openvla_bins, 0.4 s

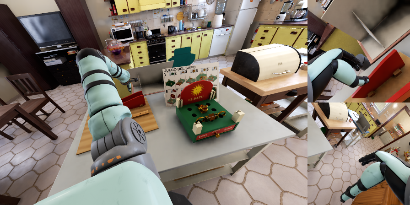R 401 13 -26, 12 77 63, 89 -36 27, 81, tips 13 -10 103, 18 89 104, 3 90 105. L -192 -97 836, 12 76 63, 29 59 -76, 26, tips 13 -20 105, 17 -59 105, 3 -58 105. Base. Head 64 36. Camera 575, -12 -77 -63

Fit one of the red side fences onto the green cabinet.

128 128 128 128 128 128 255 128 128 128 128 128 128 128 128 128 129 134 133 128 128 128 83 128 128 128 128 128 128 128 128 128 128 128 128 128 128
